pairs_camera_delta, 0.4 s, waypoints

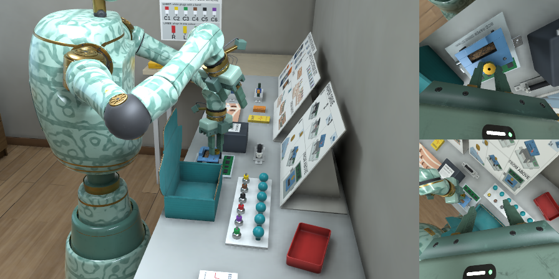R 64 -108 1154, 36 60 71, 72 30 -62, 60. L 22 35 1452, 0 90 43, 76 -28 59, 25. Base. Camera 721, 0 -90 -43

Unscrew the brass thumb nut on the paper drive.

R: position x=-1 y=-1 z=+0 | L: position x=-1 y=+0 z=+2 rotation rx=-0.2 ry=+1.0 rz=+1.2 grip=+12 | base forward=+0 left=+0 turn_left=+0.0
